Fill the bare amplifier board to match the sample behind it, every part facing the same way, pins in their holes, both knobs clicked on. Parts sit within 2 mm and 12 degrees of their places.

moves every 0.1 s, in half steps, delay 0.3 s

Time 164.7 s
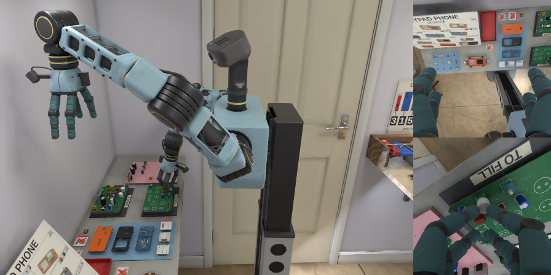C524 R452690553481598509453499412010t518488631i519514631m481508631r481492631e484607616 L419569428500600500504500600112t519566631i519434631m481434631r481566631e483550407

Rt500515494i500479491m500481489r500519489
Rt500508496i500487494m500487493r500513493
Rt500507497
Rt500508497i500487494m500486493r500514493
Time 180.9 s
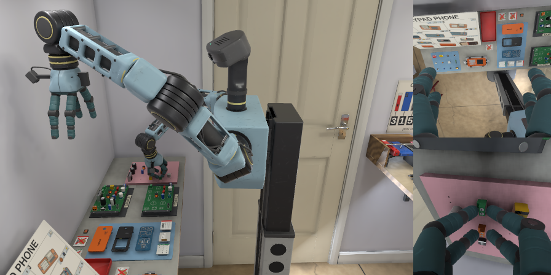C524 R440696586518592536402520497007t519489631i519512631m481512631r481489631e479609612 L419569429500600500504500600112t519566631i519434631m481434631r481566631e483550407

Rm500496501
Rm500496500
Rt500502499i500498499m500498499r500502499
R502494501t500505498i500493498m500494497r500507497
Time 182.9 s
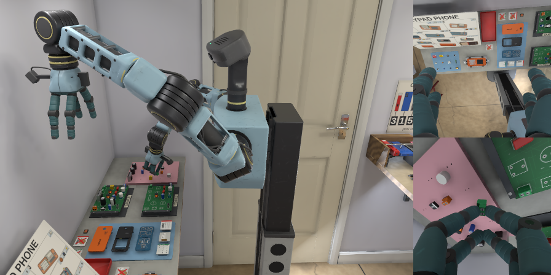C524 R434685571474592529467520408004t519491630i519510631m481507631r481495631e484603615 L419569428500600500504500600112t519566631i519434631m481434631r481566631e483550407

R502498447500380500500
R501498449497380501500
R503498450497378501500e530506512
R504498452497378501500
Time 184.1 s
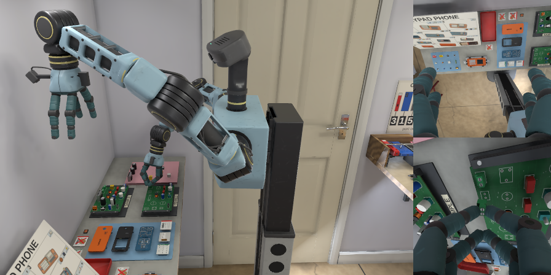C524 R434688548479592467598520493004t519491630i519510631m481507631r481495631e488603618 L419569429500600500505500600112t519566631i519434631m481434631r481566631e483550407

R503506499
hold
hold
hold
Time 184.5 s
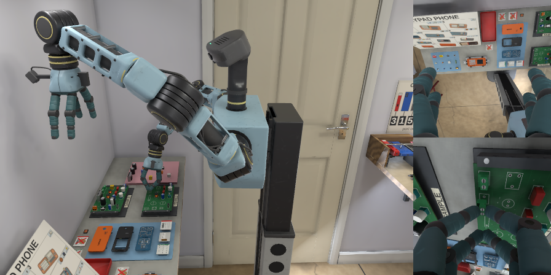C524 R434691547483592465598520503004t519490631i519510631m481507631r481495631e488605618 L419569429500600500504500600112t519566631i519434631m481434631r481566631e483550407

hold
R502498501498500499500
R502500501498500495500
R500502500497498492500
hold
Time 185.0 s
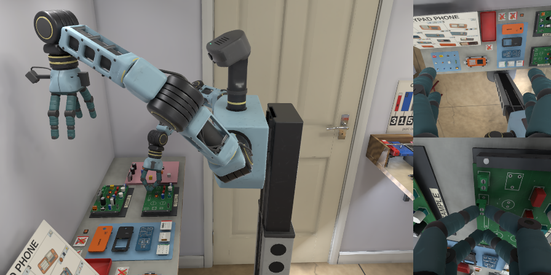C524 R434692547483592465598520503004t519490631i519510631m481507631r481495631e487605618 L419569429500600500504500600112t519566631i519434631m481434631r481566631e483550407

R500504500
R502504501
R502504501501500498500
R502504501
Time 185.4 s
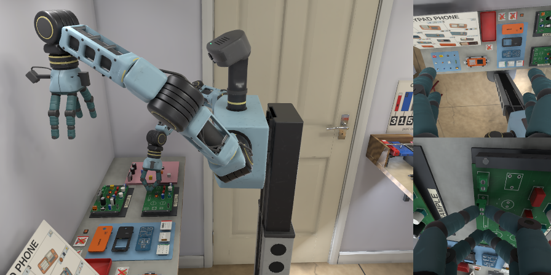C524 R434692547486592464599516504004t519490631i519510631m481507631r481495631e487605617 L419569429500600500504500600112t519566631i519434631m481434631r481566631e483550407

R503506499
R503506499
R503506499
R502506501
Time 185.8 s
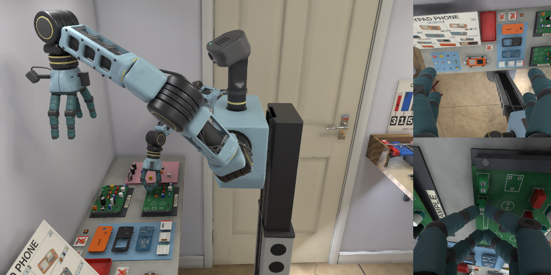C524 R434693547487592464599515504004t519490631i519510631m481507631r481495631e486605617 L419569429500600500504500600112t519566631i519434631m481434631r481566631e483550407

hold
hold
R503500499
hold
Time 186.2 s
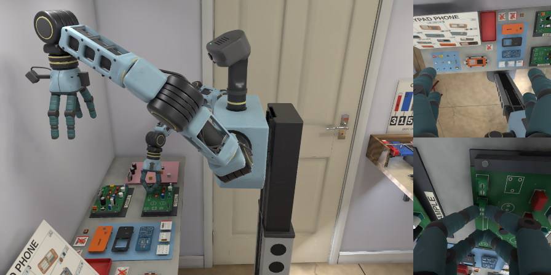C524 R434694547487592464599515504004t519490631i519510631m481507631r481495631e486606617 L419569429500600500504500600112t519566631i519434631m481434631r481566631e483550407

hold
Rt500505498i500492496m500492496r500508496
R502498501t500502500i500497499m500497499r500503499
Rt500499500i500501500m500501500r500499500
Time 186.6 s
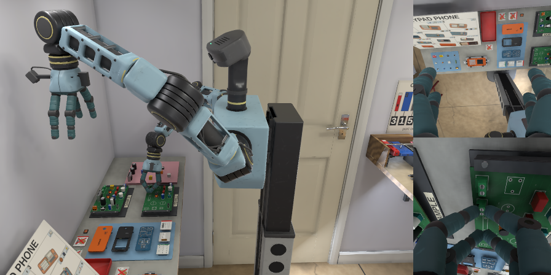C524 R434694547487592464599515504004t519490631i519510631m481507631r481495631e486606617 L419569428500600500504500600112t519566631i519434631m481434631r481566631e483550407

Rt500497500i500503500m500503500r500497500
R503494499t500495500i500505500m500505500r500495500
R502488501t500492500i500508500m500508500r500490500
R499470508500504500500t500495500i500504500
R492452520503508499500t500498500r500493500
R476440553506518496500
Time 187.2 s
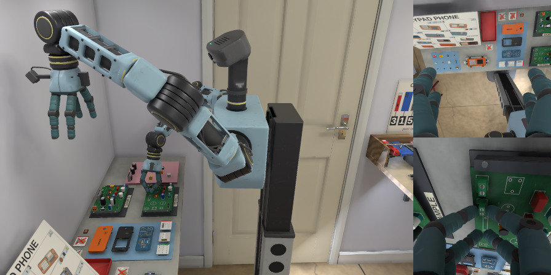C524 R434694547487592464599515504012t518486631i519514631m481511631r481492631e486605617 L419569429500600500504500600112t519566631i519434631m481434631r481566631e483550407

R463436586510528491500
R447448619512538486500m500501500
R438464641513542484500e513482505 Le498500504
R434482652512546481500
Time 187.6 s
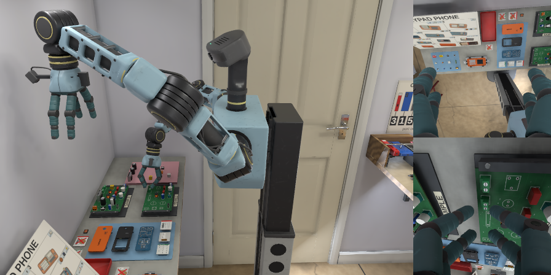C524 R432687552486593466599514499019t518483631i519517631m481516631r481484631e490603619 L419569428500600500504500600112t519566631i519434631m481434631r481566631e483550407

R434494652512546481500
R441508634511542483500
R454522609510534487500
R469542570508524490500
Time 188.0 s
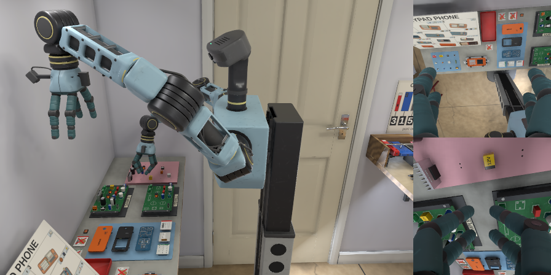C524 R422682573488596475597506478018t518483631i519517631m481517631r481483631e492601620 L419569429500600500504500600112t519566631i519434631m481434631r481566631e483550407

R483556541
R493562517
R500560506e477514486
R502546501
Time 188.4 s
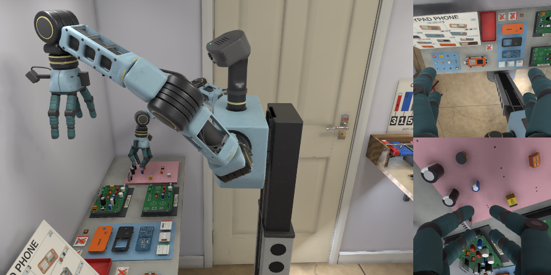C524 R415686589492598481592500461018t518483631i519517631m481517631r481483631e488603618 L419569429500600500504500600112t519566631i519434631m481434631r481566631e483550407

R502530501
R502514501
hold
hold
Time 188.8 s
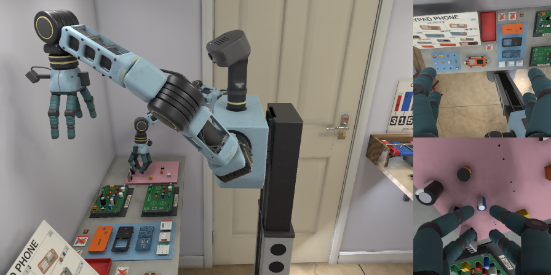C524 R415695591492598482592500460018t518483631i519517631m481517631r481483631e485605616 L419569429500600500504500600112t519566631i519434631m481434631r481566631e483550407

hold
R503500497t500505500i500495500m500495500r500505500
R502502496
Rt500505500i500495500m500495500
Rt500505500i500495500m500495500r500505500
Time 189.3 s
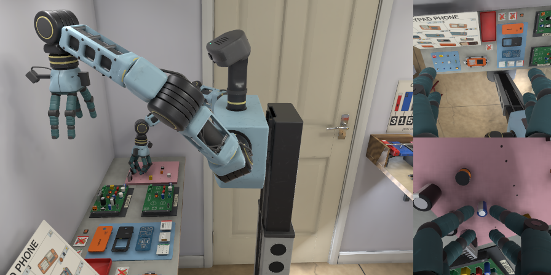C524 R415696591492598482592500460018t518483631i519517631m481517631r481483631e485605616 L419569429500600500504500600112t519566631i519434631m481434631r481566631e483550407

R503500499t500500499i500501500m500495500r500505500
R503500499498500499500m500495500r500505500
Rt500499499i500500499m500495500r500505500
Ri500498499m500497500r500503500
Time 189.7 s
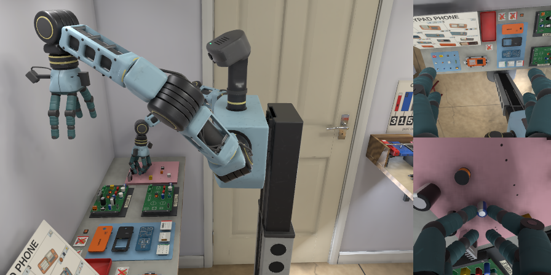C524 R415696591492598482592500460010t518488632i519513632m481511631r481489631e485605616 L419569429500600500504500600112t519566631i519434631m481434631r481566631e483550407

Rt500503499i500493498m500496498r500504498
Rt500507498i500489496m500492495r500508495
Rt500508497i500488495m500490494r500510494
Rm500491495r500509495
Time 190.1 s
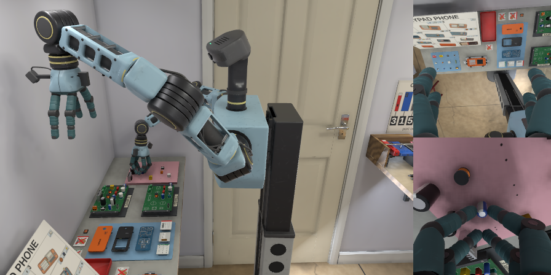C524 R415696590492598481592500460011t518486631i519514631m481507631r481493631e485605616 L419569429500600500504500600112t519566631i519434631m481434631r481566631e483550407

R503494499i500489496
R503488499
R503470499
R505452493500504500500
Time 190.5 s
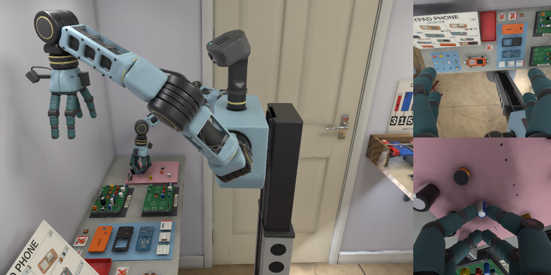C524 R415696590492598481592500460008t518488630i519512631m481506630r481494630e485605616 L419569429500600500504500600112t519566631i519434631m481434631r481566631e483550407

R512434477500516500500
R520426452500532500500
R532434420500552500500
R546450393500568500500e513476505
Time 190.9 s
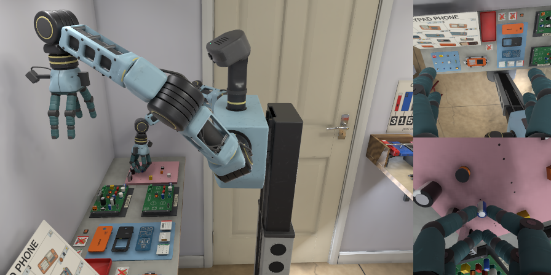C524 R415691590492598482591500458008t518488630i519512631m481506630r481494630e487603617 L419569429500600500504500600112t519566631i519434631m481434631r481566631e483550407

R553468375500580500500e498480499
R559484366500586500500e476482486
R562492363498588499500
R565498362498588499500
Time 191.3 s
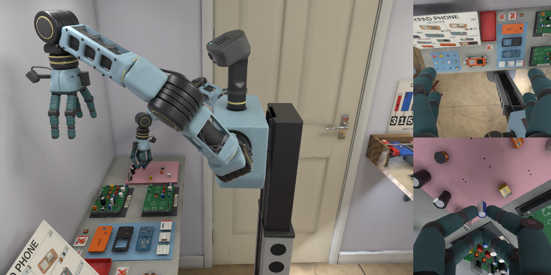C524 R419682578487598485577500436008t518488630i519512631m481506630r481494630e490600619 L419569429500600500504500600112t519566631i519434631m481434631r481566631e483550407

R565498362497588501500
R567500363497588501500
R568502364497588501500
R570510365497588501500
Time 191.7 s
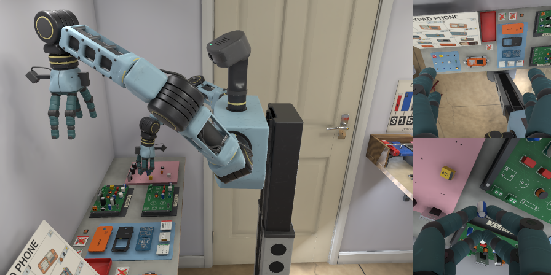C524 R428681558482598493540501408008t518488630i519512631m481506630r481494630e483598615 L419569429500600500504500600112t519566631i519434631m481434631r481566631e483550408

R567524372497586501500e401526393
R563538383497580501500e413540385
R549548412498562499500e436540407
R535550441498544499500
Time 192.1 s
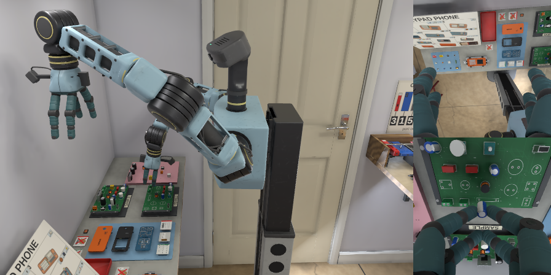C524 R439683535480598503489501401008t518488630i519512631m481506630r481494630e468600602 L419569428500600500505500600112t519566631i519434631m481434631r481566631e483550408

R521540470
R512528487497512501500
hold
hold
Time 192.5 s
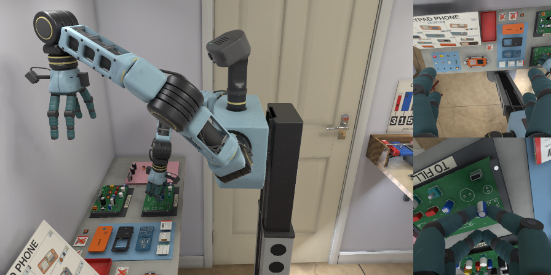C524 R446690523482598509461501408008t518488630i519512631m481506630r481494630e459606589 L419569428500600500504500600112t519566631i519434631m481434631r481566631e483550407

hold
R500500500
hold
hold
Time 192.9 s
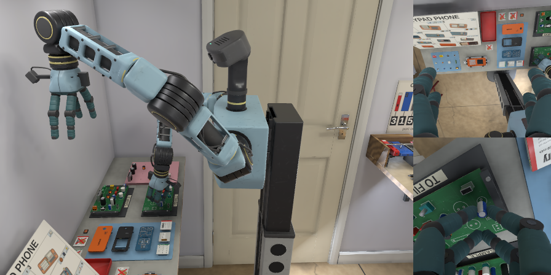C524 R446692522482598508460500409008t518488630i519512631m481506630r481494630e459607588 L419569428500600500504500600112t519566631i519434631m481434631r481566631e483550407

hold
R502500501498500504500
R504502502496500505500
R504504502496500505500
R503504503496500505500
R501504503498500504500
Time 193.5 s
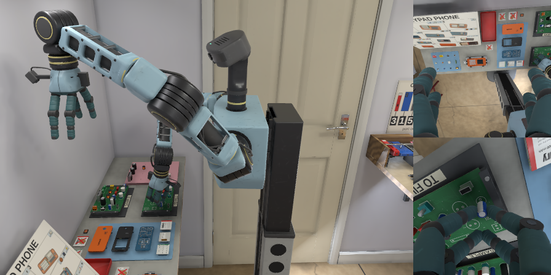C524 R446692522480598508460499409008t518488630i519512631m481506630r481494630e459608588 L419569428500600500504500600112t519566631i519434631m481434631r481566631e483550407

R502504501
R502504501
R502506501
R504506502
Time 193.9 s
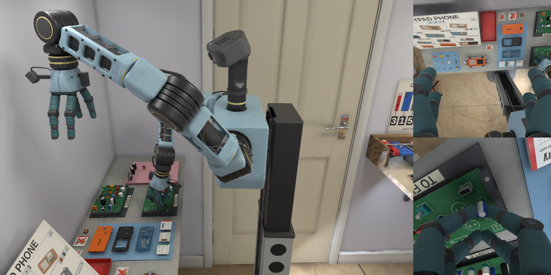C524 R446693522479597506460497409008t518488630i519512631m481506630r481494630e460608589 L419569428500600500504500600112t519566631i519434631m481434631r481566631e483550407

R504506502
R504506502
R502500501
hold
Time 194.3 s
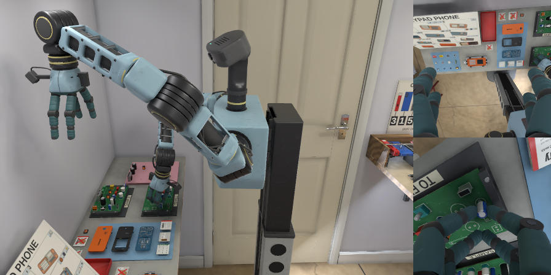C524 R446693522478597506460497409008t518488630i519512631m481506630r481494630e459609589 L419569428500600500504500600112t519566631i519434631m481434631r481566631e483550407

hold
hold
hold
hold
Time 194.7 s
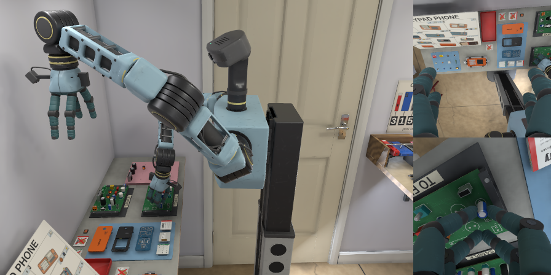C524 R446693522479597506460497409008t518488630i519512631m481506630r481494630e459609589 L419569428500600500504500600112t519566631i519434631m481434631r481566631e483550407

Ri500486494m500490495r500510495
R504498502t500508498i500484493m500487494r500513494
R505498504497500501500t500508497i500483492
Rt500509497
R503500503
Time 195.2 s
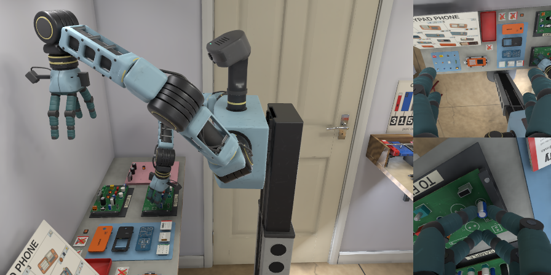C524 R446693522478597506460497409008t518488630i519512631m481506630r481494630e459609589 L419569428500600500504500600112t519566631i519434631m481434631r481566631e483550407

hold
R502502501
R502504501
R502506501
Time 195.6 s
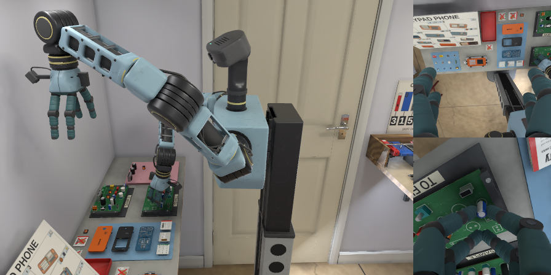C524 R446693523478597505460496409008t518488630i519512631m481506630r481495630e460609590 L419569428500600500504500600112t519566631i519434631m481434631r481566631e483550407

R502506501
R502506501
hold
hold
Rt500507497i500487494m500489495r500510495
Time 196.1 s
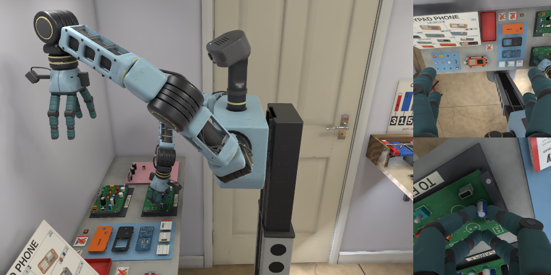C524 R446694523478597505460496409008t518488630i519512631m481506630r481495630e460609590 L419569428500600500504500600112t519566631i519434631m481434631r481566631e483550407

R502500501t500503499i500495498m500496498r500504498
Rt500499500i500501500m500501500r500499500
R502498501t500497500i500503500m500503500r500497500
R502494501t500495500i500504500m500505500r500495500
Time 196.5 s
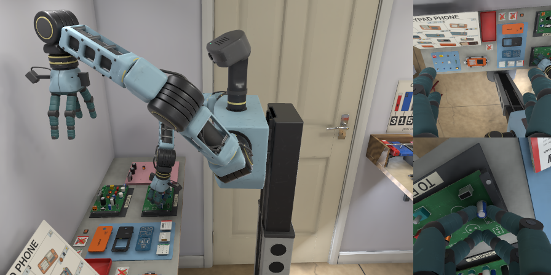C524 R446694523478597505460496409008t518488630i519512631m481506630r481494630e460609590 L419569428500600500504500600112t519566631i519434631m481434631r481566631e483550407

R502486501t500493500i500506500m500509500r500490500
R503470503t500496501i500504500m500509501r500491501
R501454507m500507501r500493501
R498446527500494500500t500501500
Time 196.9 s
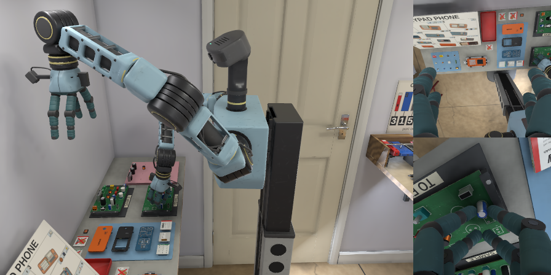C524 R446694523478597505460496409015t518484630i519515631m481509630r481491630e460609590 L419569428500600500504500600112t519566631i519434631m481434631r481566631e483550407

R494446552500490500500t500501500m500502500r500498500
R490462589501484498500
R483476621501478498500m500501500r500499500e586466602
R481490643503476499500e606476610
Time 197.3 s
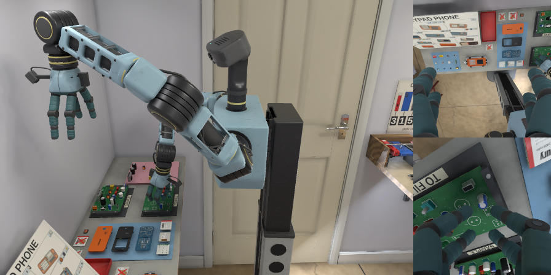C524 R446688525478597505461496408021t518481631i519518631m481517631r481483631e462605594 L419569428500600500504500600112t519566631i519434631m481434631r481566631e483550407

R479496651503474499500e621484605
R480498654503474497500
R480498656503474497500
R480500656505474498500
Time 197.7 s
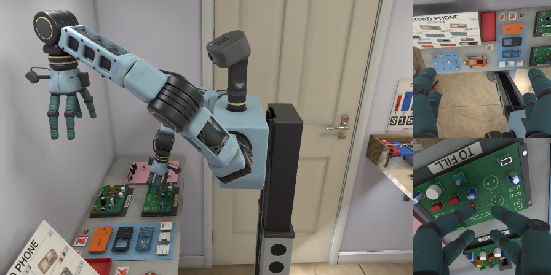C524 R443684542478598502471496404021t518482631i519518631m481518631r481482631e477601611 L419569428500600500504500600112t519566631i519434631m481434631r481566631e483550408

R480500656504474500500
R480500656504472500500
R481502652504474500500
R485508632504476500500
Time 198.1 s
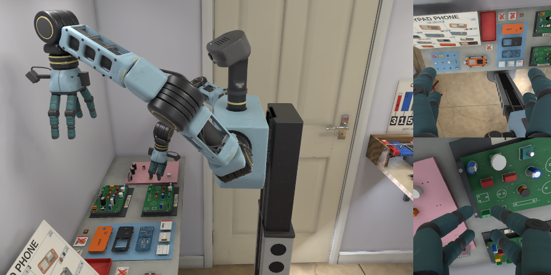C524 R439684569480598500487498401021t518482631i519518631m481518631r481482631e498601622 L419569429500600500504500600112t519566631i519434631m481434631r481566631e483550408

R487518605504480500500
R492534568
R496550537
R500558517
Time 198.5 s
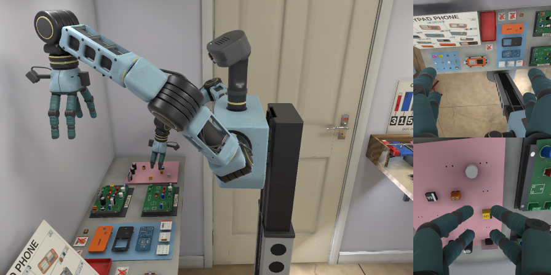C524 R437684589480598499499498400021t518482631i519518631m481518631r481482631e510604625 L419569429500600500504500600112t519566631i519434631m481434631r481566631e483550408

R500556504
R503542499
R503528499
hold
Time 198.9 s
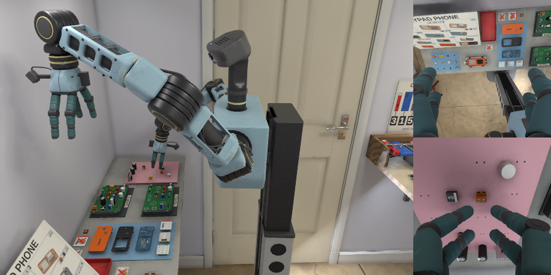C524 R435692595480598499503500400021t518482631i519518631m481518631r481482631e508604625 L419569429500600500504500600112t519566631i519434631m481434631r481566631e483550408

R503506499
hold
hold
hold
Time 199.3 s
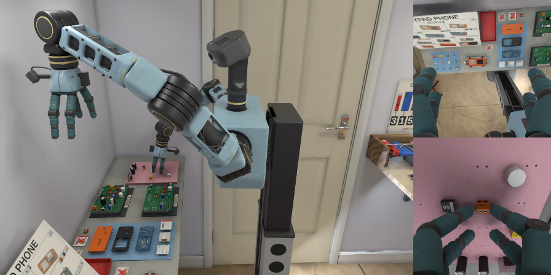C524 R436697595480598499503500400021t518482631i519518631m481518631r481482631e507605625 L419569429500600500505500600112t519566631i519434631m481434631r481566631e483550408

hold
hold
R501498498
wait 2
R502498496t500505500i500495500m500495500r500505500
R500500496
Rt500505500
Rt500501500i500495500m500495500r500505500
